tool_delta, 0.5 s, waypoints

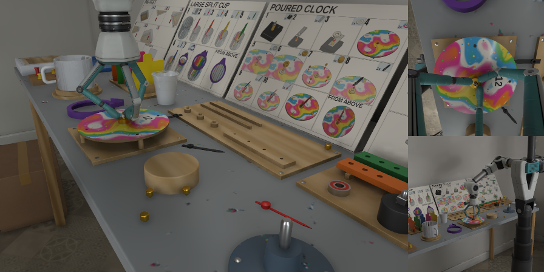R -169 266 662, 0 100 1, 100 0 1, 15, tips 0 -14 165, 16 2 165, -3 11 161. Camera 284, 0 39 92, 100 0 0

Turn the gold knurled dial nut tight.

R501501501499499499505t500498500i503501501m490500505
